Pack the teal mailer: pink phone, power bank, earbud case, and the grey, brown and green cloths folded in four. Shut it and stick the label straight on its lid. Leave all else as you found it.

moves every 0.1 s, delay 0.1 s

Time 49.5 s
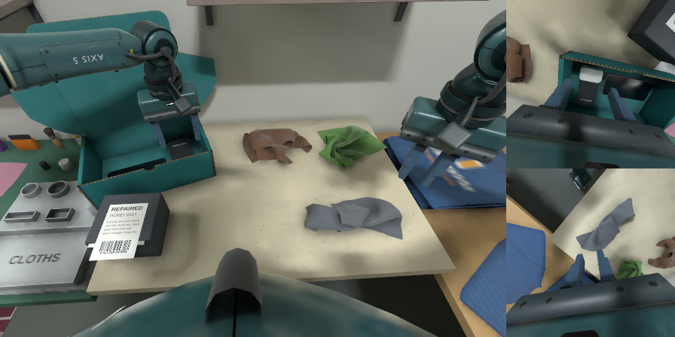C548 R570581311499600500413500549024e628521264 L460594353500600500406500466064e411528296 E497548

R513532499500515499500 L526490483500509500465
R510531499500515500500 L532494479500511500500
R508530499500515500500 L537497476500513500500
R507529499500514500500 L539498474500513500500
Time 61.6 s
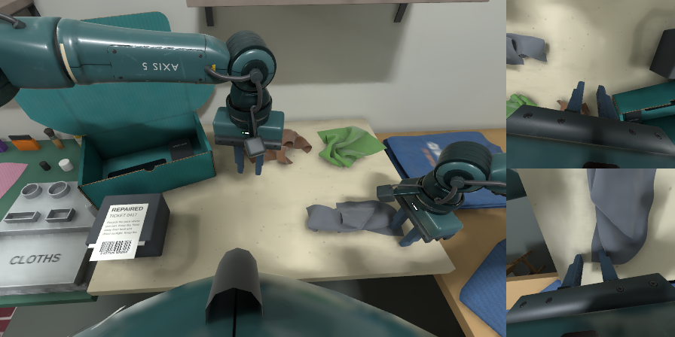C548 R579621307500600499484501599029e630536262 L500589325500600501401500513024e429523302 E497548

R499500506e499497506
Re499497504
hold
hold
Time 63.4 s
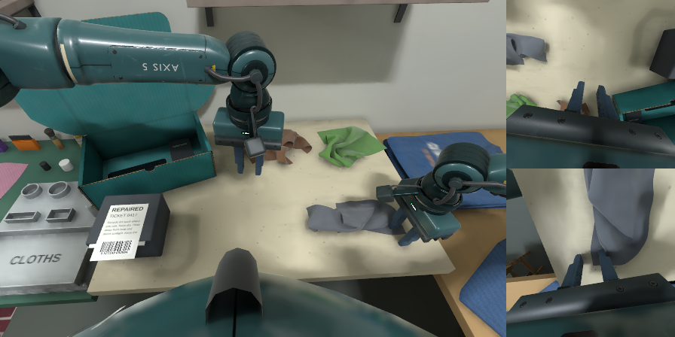C548 R580622306500600500484500599029e631536260 L500589325500600501401500513024e429523302 E497548

R504502489
R504502489
R504502489
R504502490
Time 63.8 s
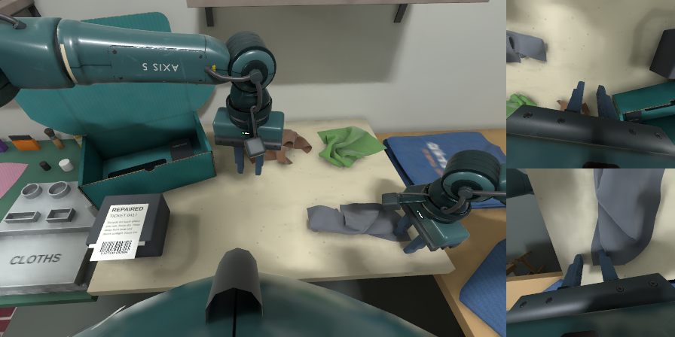C548 R581622302500600500484500599029e632536256 L500589325500600501401500513024e429523302 E497548

R503502490
R503502491
R502502492
R502502495
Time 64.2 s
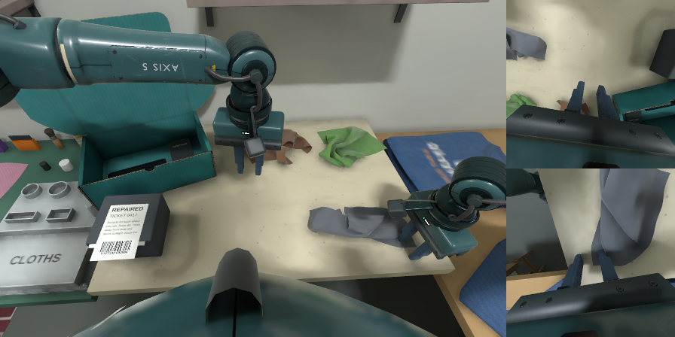C548 R582622299500600500484500599029e633537253 L500589325500600501401500513024e429523302 E497548

R501502497
hold
hold
R501495498
R502489496500500500504
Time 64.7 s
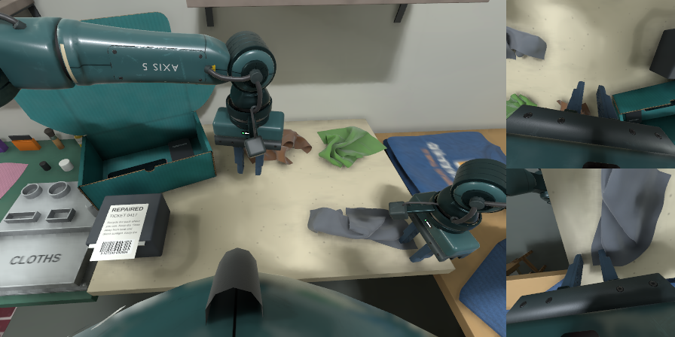C548 R582622298500600500484500599029e633537252 L500589325500600501401500513024e429523302 E497548

R501483497500498500500
R499482499500495500500
R496486504500490499500
R493491508500485499500
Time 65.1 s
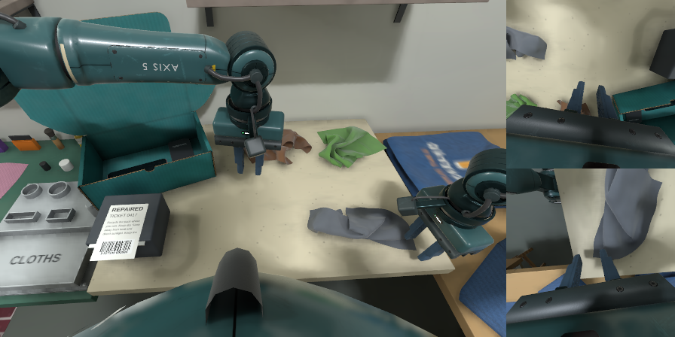C548 R582615298500600500477500597033e634536249 L500589325500600501401500513024e429523302 E497548

R491494510499482500500
R491495511499482500500
R491496511500482500500
R490496511500482500500
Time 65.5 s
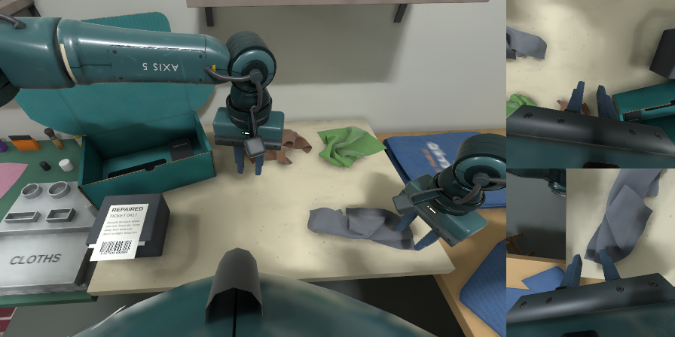C548 R579613302501600499453501588033e632535255 L500589325500600501401500513024e429523302 E497548

R490496511500482500500
R491495511500482500500
R491495511500482500500
R491496511500482500500e494493514
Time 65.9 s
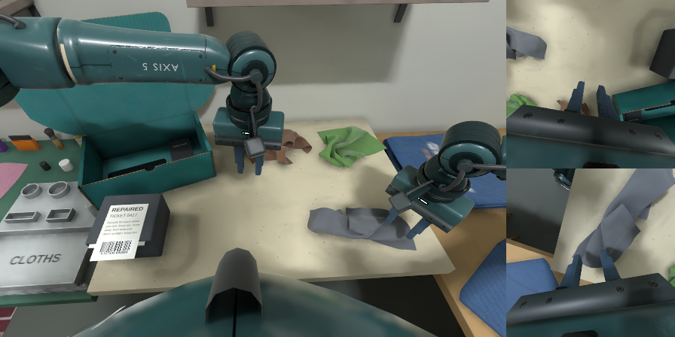C548 R575611306501600500434501575033e631534260 L500589325500600501401500513024e429523302 E497548

R491496511500482500500
R491497511500482500500
R490498512500482500500
R490500513500482501500
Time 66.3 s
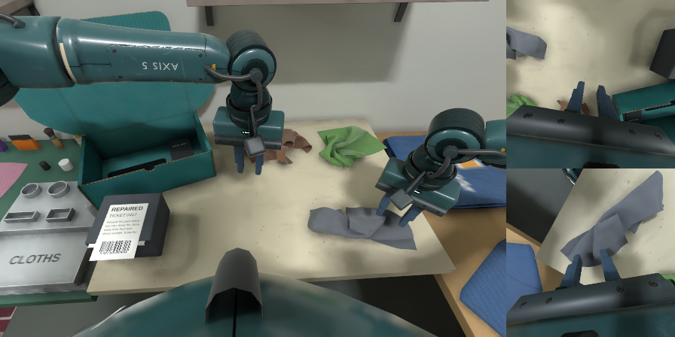C548 R571609310501600500416501555033e628532266 L500589325500600501401500513024e429523302 E497548

R489502513500481501500
R490504514500482500500
R489505515500482500500
R489507515500482500500
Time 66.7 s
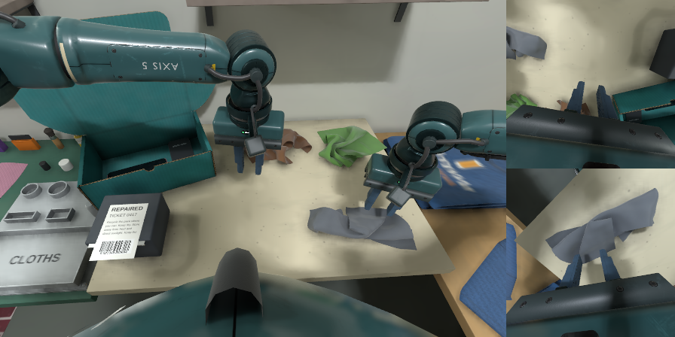C548 R566611317500600500404500528033e623531275 L500589325500600501401500513024e429523302 E497548

R489508514500483500500
R491509513500485500500
R494512509500490500500
R497514505500494500500
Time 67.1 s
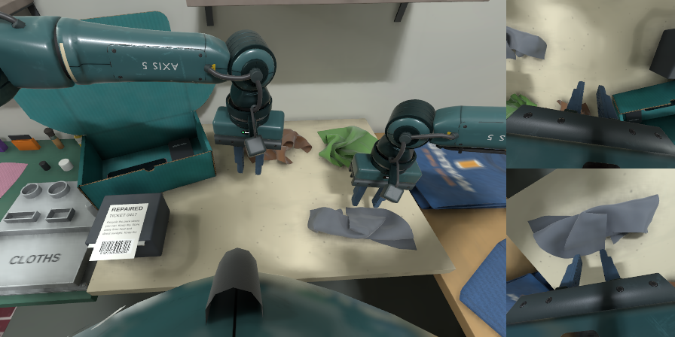C548 R563615322500600499400500507033e619533281 L500589325500600501401500513024e429523302 E497548

R499513502
R499510500
R500505500
hold
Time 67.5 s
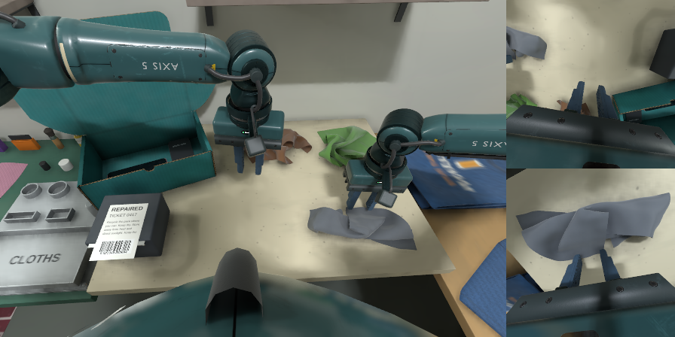C548 R562619323501600499400501505033e618534282 L500589325500600501401500513024e429523302 E497548

hold
hold
R500502500
R500504499
R500506499e499499501
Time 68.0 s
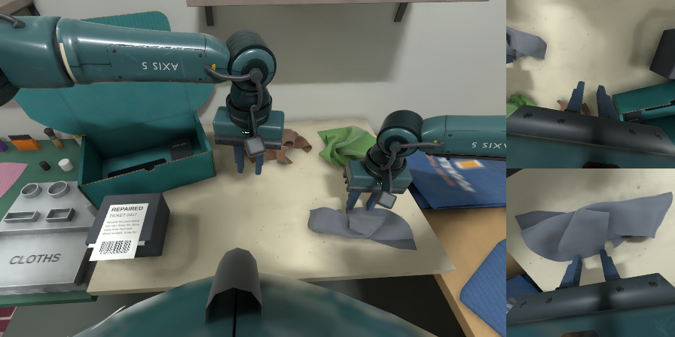C548 R562620322501600500400501505033e618535282 L500589325500600501401500513024e429523302 E497548

R499505499501500501500e499498501
R499503500e500499500
hold
hold
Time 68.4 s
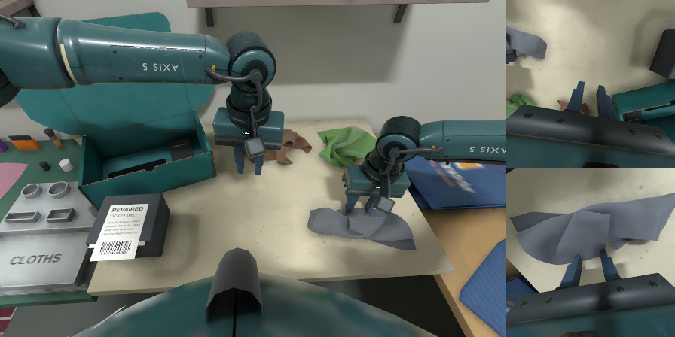C548 R562622322500600500400500505033e618535283 L500589325500600501401500513024e429523302 E497548

hold
R500500500
R500502500
R500503500
R500503500
R500503500
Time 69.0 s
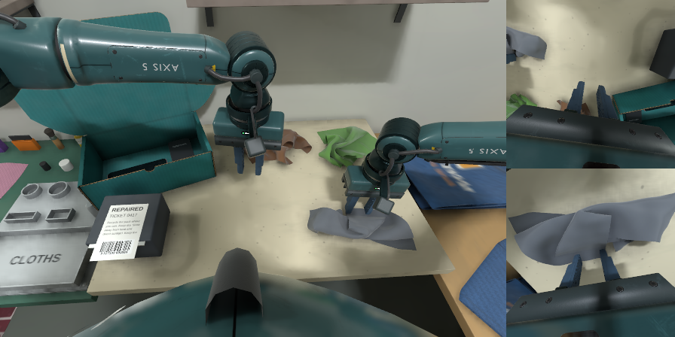C548 R562622322500600500400500505033e618535283 L500589325500600501401500513024e429523302 E497548

R500504500
R500504500500500500492
R500503500
hold
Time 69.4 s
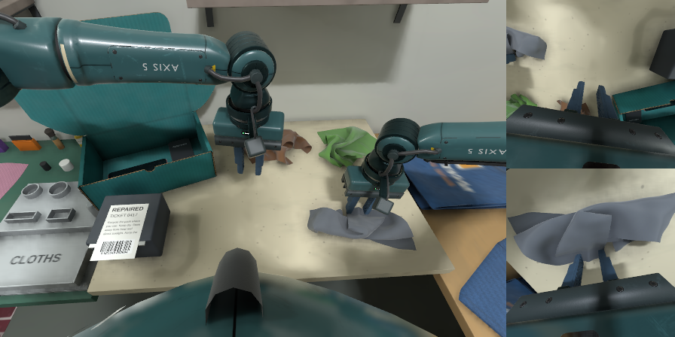C548 R562622322500600501400500505026e618535283 L500589325500600501401500513024e429523302 E497548

hold
R501503500500500500494
hold
hold
